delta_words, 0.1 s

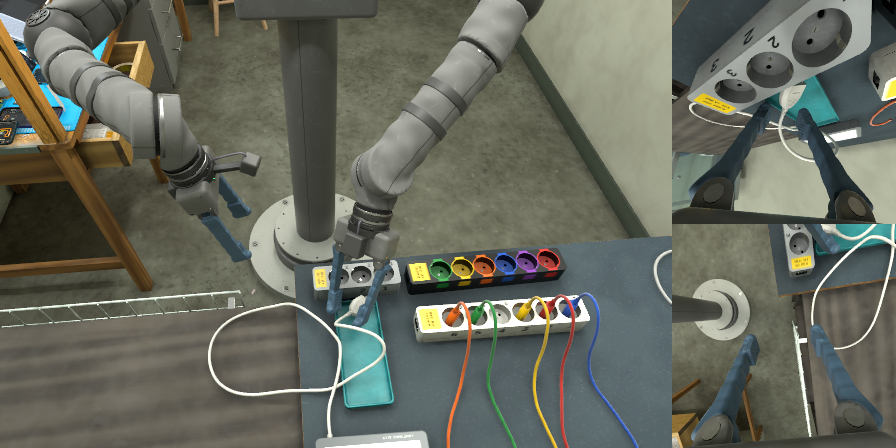R -158 641 476, 28 96 4, 11 1 -99, 78. L 29 730 372, -20 82 -54, 81 -17 -56, 38. Camera 1575, 1 79 61, 100 -1 0

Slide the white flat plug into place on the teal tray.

L left 2 down 3 near 1 close 38
